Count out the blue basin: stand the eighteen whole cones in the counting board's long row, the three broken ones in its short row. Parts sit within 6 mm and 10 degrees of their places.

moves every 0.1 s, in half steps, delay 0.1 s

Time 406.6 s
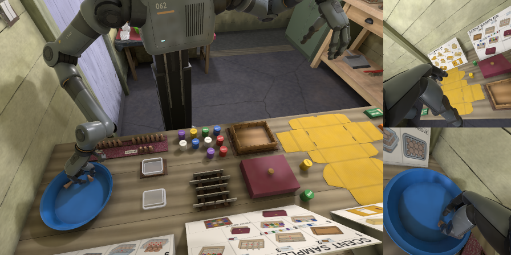C551 R396672318501600501418501443009t516528624i525564625m506544574r487540567e375594408 L613582400500600500449500586096t517513622i529394623m506393625r482393621e594583494

R499502503500502500500
hold
hold
hold
R500502500
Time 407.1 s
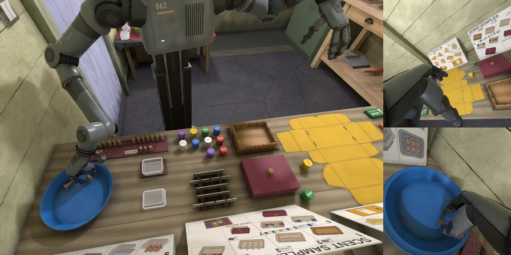C551 R396673319501600501417501444009t516528624i525564625m506544574r487540567e376596408 L613582400500600500449500586096t517513622i529394623m506393625r482393621e594583494

R500514500
R500526500
R500524500
hold
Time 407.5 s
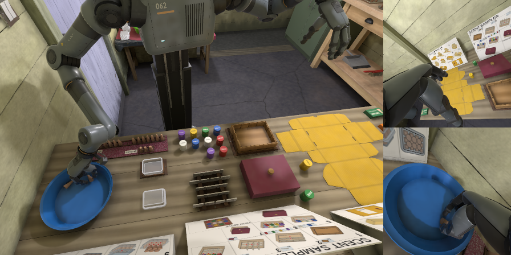C551 R396676319501600501417501444009t516528624i525564625m506544574r487540567e376597408 L613582400500600500449500586096t517513622i529394623m506393625r482393621e594583494

hold
hold
R499502503
R499506503
hold
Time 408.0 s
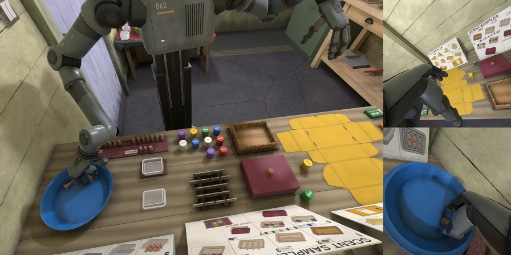C551 R396677319501600501417501444009t516528624i525564625m506544574r487540567e377597408 L613582400500600500449500586096t517513622i529394623m506393625r482393621e594583494

hold
hold
R501500502
hold
R501502502
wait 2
Rt500506500i499495500
